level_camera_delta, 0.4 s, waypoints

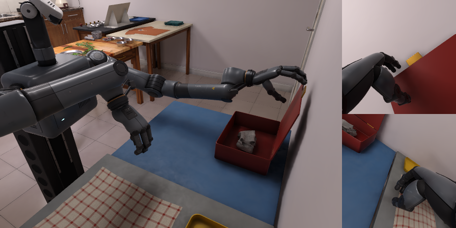R -106 453 551, 0 100 0, 75 0 -66, 21, tips 17 28 123, 25 65 125, 6 65 124, -14 65 121. L 416 342 698, 76 47 -45, -41 89 23, 76, tips 17 -1 123, 28 -93 124, 6 -93 125, -17 -93 121. Base. Camera 589, -1 53 85, 100 2 0

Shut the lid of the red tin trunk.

R500500500500500500501t500500500i500501500r500500500 L507504495500500500501t500500500i500500500m500500500r500500500 B500500500
